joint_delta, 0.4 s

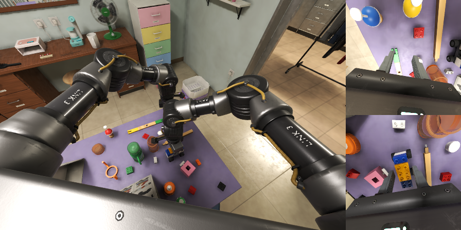R joints 81 -12 -116 86 -65 -8 -116, 402 56 88, 0 0 -100, 82 58 0, 46. L joints 86 4 -122 59 -59 12 73, 608 123 108, 0 0 -100, -98 -22 0, 46. Torso joints 816. Base. Camera 124 12 750, 60 10 -80, 16 -99 0

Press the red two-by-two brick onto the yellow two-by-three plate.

R526548517584484490538500 L481476526489482476579503 B500500500
